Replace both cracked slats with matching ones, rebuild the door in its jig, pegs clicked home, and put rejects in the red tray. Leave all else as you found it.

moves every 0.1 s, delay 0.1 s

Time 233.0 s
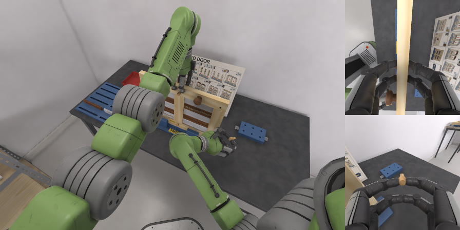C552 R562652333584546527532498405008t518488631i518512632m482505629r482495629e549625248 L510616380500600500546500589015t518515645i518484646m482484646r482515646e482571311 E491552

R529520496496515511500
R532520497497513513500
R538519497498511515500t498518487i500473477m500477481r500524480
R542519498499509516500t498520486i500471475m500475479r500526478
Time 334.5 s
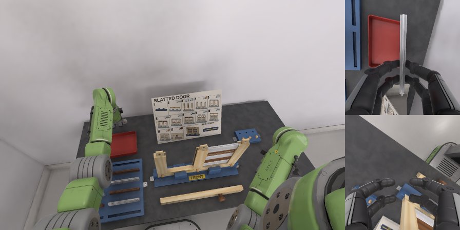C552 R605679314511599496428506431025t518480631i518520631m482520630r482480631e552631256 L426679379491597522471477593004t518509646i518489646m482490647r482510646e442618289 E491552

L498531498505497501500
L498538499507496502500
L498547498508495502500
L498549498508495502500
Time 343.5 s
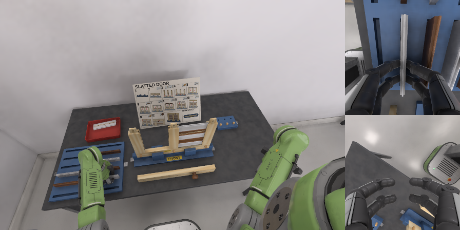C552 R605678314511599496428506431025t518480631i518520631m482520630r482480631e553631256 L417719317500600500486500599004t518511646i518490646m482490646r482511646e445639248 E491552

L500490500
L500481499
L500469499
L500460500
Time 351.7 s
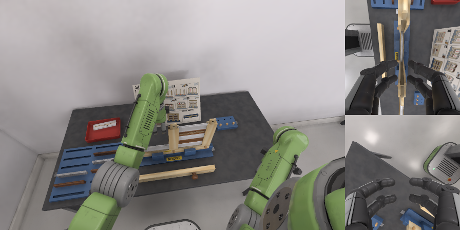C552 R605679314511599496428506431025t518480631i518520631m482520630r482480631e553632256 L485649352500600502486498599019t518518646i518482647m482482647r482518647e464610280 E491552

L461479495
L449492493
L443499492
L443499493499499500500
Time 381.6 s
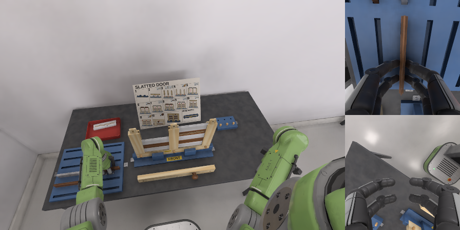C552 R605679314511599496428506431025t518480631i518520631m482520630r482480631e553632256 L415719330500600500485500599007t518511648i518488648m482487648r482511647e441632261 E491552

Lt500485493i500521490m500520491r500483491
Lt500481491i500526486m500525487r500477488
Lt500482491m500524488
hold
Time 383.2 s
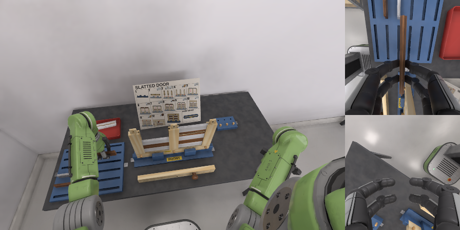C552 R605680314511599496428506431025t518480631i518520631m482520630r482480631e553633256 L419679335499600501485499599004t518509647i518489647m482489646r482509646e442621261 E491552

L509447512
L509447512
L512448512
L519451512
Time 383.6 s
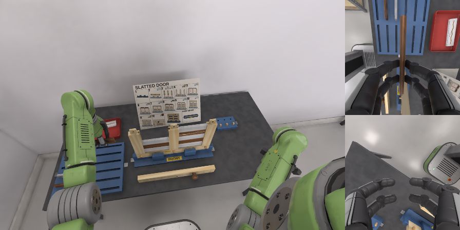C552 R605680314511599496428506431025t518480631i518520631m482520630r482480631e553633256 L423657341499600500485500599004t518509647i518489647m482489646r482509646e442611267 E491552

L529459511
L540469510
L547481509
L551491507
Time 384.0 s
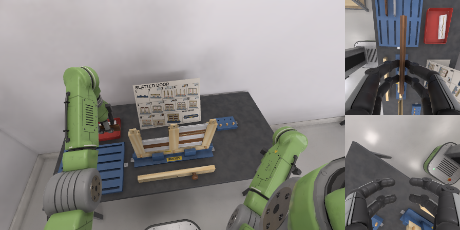C552 R605680314511599496428506431025t518480631i518520631m482520630r482480631e553633256 L435640346499600500485500599004t518509647i518489647m482489646r482509646e445600273 E491552

L553498505
L554499505
L553500505
L553500505
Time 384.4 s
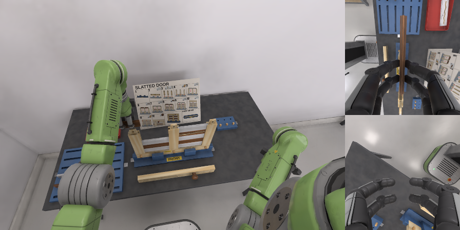C552 R605680314511599496428506431025t518480631i518520631m482520630r482480631e553633256 L457638349499600499485500599004t518509647i518489647m482489646r482509646e453599276 E491552

L550500505
L547500504
L537501503
L525503502
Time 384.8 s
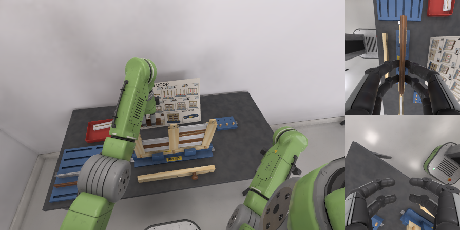C552 R605680314511599496428506431025t518480631i518520631m482520630r482480631e553633256 L479638351499600499485501599004t518509647i518489647m482489646r482509646e462600281 E491552

L513503501
L505502499
hold
hold
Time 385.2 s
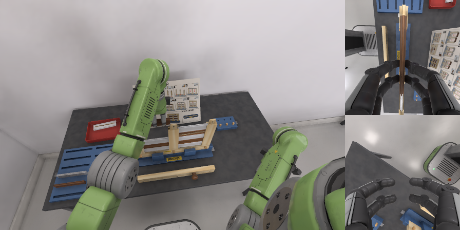C552 R605680314511599496428506431025t518480631i518520631m482520630r482480631e552633255 L486639352499600499485500599004t518509647i518489647m482489646r482509646e465600282 E491552

hold
hold
hold
L498499499
hold
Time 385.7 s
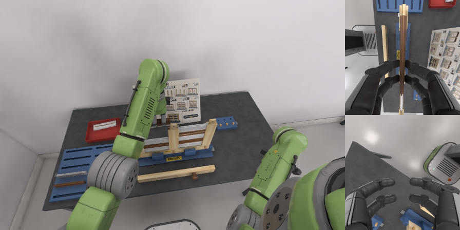C552 R605680314511599496428506431025t518480631i518520631m482520630r482480631e552633256 L486639352499600500485500599004t518509647i518489647m482489646r482509646e465601282 E491552

hold
hold
L498501498501499500500
L498504498
L498509498e499503499
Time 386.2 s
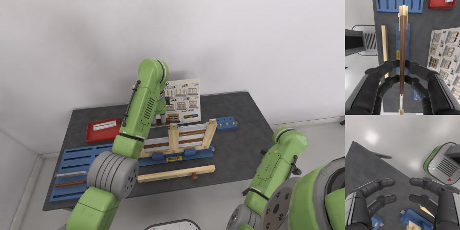C552 R605680314511599496428506431025t518480631i518520631m482520630r482480631e553633256 L486640352499600500485500599004t518509647i518489647m482489646r482509646e465601282 E491552

L498513499e500504499
L499516499
L499517498
L499515498
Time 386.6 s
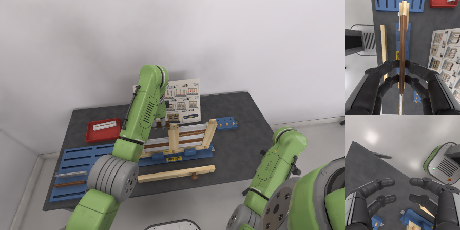C552 R605680314511599496428506431025t518480631i518520631m482520630r482480631e553633256 L486645352499600500485500599004t518509647i518489647m482489646r482509646e464604281 E491552

L499512499
L499507499
hold
hold
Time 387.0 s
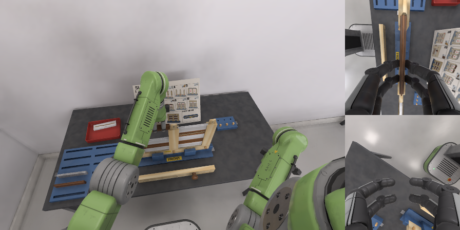C552 R605680314511599496428506431025t518480631i518520631m482520630r482480631e553633256 L486650352499600500485500599004t518509647i518489647m482489646r482509646e464607281 E491552

hold
Re501506501 L499508498
L499519498
L499530499
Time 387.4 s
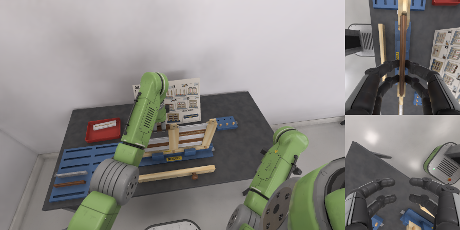C552 R605678314511599496428506431025t518480631i518520631m482520630r482480631e553632256 L486652352499600500485500599004t518509647i518489647m482489646r482509646e464607281 E491552

L499533500
L499530499
L499521498
L499514498
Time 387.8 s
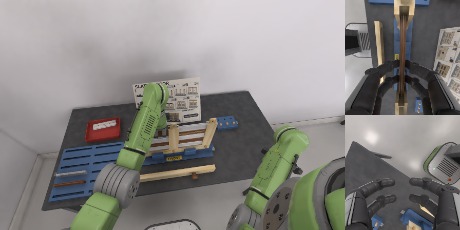C552 R605678314511599496428506431025t518480631i518520631m482520630r482480631e553633256 L486664352499600500485500599004t518509647i518489647m482489646r482509646e464614280 E491552

L499510498t500487494i500519491m500518492r500482491
L499505499t500496499i500507498m500506498r500494498
Lt500501500i500499500m500499500r500501500
Lt500501500i500499500m500499500r500501500
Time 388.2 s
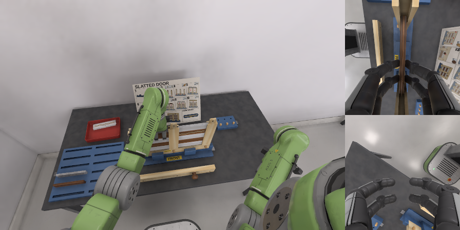C552 R605678314511599496428506431025t518480631i518520631m482520630r482480631e553633256 L486668352499600500485500599005t518510647i518489647m482488647r482510647e464617279 E491552

Lt500502500i500498500m500498500r500502500
Li500498500m500498500r500502500
Lt500506499i500495499m500495499r500505499
Lt500506499i500495499m500494499r500506499
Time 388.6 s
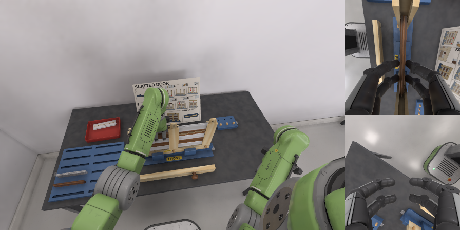C552 R605678314511599496428506431025t518480631i518520631m482520630r482480631e553633256 L486668352499600500485500599010t518512647i518486647m482486647r482513647e464617279 E491552

Lm500497500r500505500
Li500498500
hold
hold
L499490499
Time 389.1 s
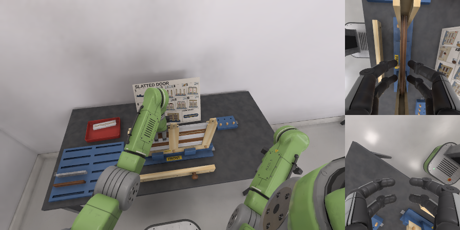C552 R605678314511599496428506431025t518480631i518520631m482520630r482480631e553633256 L486668352499600500485500599020t518518646i518482647m482482647r482518646e464617279 E491552

L499478499
L500465499
L499455498
L497447498
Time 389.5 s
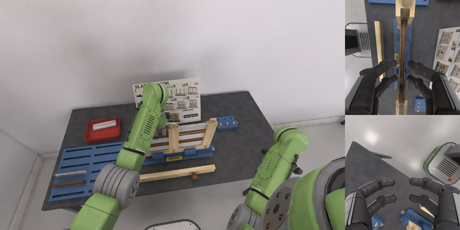C552 R605678314511599496428506431025t518480631i518520631m482520630r482480631e553633256 L486660352499600501484499599020t518518646i518482647m482482647r482518646e464613279 E491552

L490449498
L472466496
Re500501500 L453487494e481483491
L442498492
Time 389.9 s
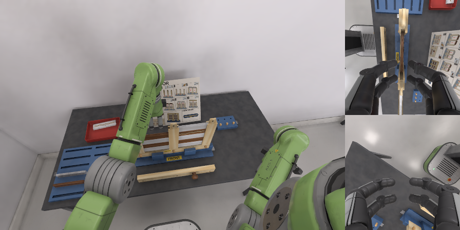C552 R605678314511599496428506431025t518480631i518520631m482520630r482480631e552633256 L480641352499600501485499599020t518518646i518482647m482482647r482518646e462602280 E491552

L440499492
L441500492
L443499493
L443502492499501501500
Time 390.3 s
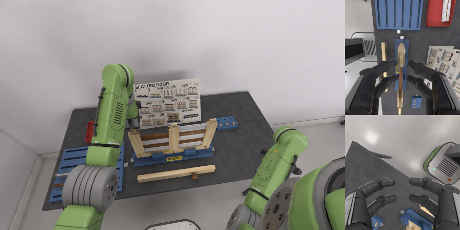C552 R605679314511599496428506431025t518480631i518520631m482520630r482480631e553634256 L457641349500600501485499599020t518518646i518482647m482482647r482518646e453601275 E491552

L444506491
L446514489
L448521488
L453529486
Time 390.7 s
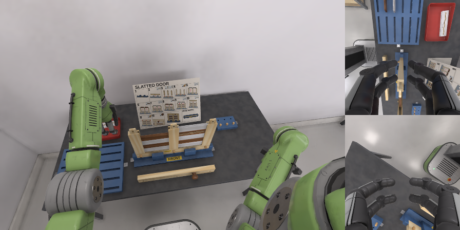C552 R605679314511599496428506431025t518480631i518520631m482520630r482480631e553634256 L433644346500600500486500599020t518518646i518482647m482482647r482518646e444602272 E491552

L458534485
L460538484
L462540484
L463540485
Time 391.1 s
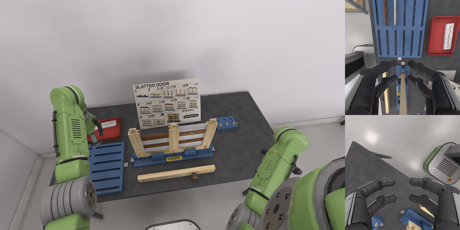C552 R605679314511599496428506431025t518480631i518520631m482520630r482480631e553634256 L414658340500600500485500599020t518518646i518482647m482482647r482518646e439609268 E491552

L463540485
L462540484
L463540484
L463540485
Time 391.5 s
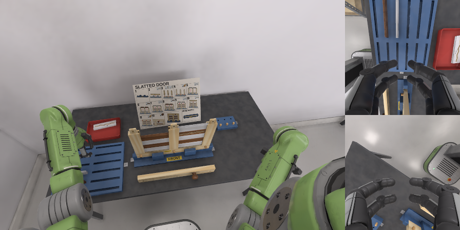C552 R605679314511599496428506431025t518480631i518520631m482520630r482480631e553634256 L398676333500600499486501599020t518518646i518482647m482482647r482518646e434617266 E491552

L462540485
L462540485
L464540485
L469541487
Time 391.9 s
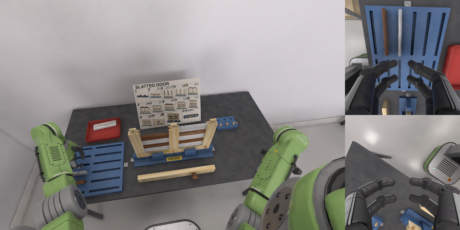C552 R605679314511599496428506431025t518480631i518520631m482520630r482480631e553634256 L382693327500600499485501599020t518518646i518482647m482482647r482518646e428622266 E491552

L476541490
L486538494
L495533497
L500525500
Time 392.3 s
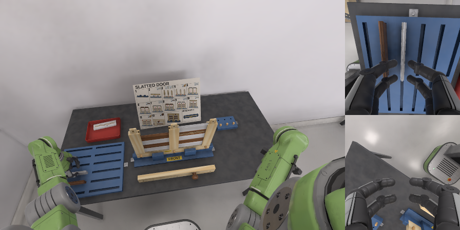C552 R606679314511599496428506431025t518480631i518520631m482520630r482480631e553634256 L372711323500600499485501599020t518518646i518482647m482482647r482518646e421624268 E491552

L501519500
L501510500
hold
L500499500
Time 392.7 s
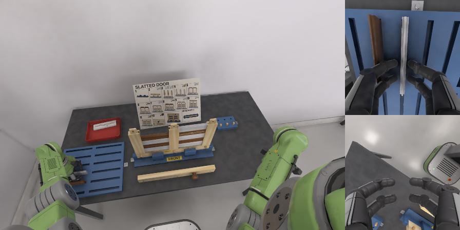C552 R605679314511599496428506431025t518480631i518520631m482520630r482480631e553634256 L372719323500600499485500599020t518518646i518482647m482482647r482518646e419626270 E491552

hold
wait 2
L501499500
L502499500
hold
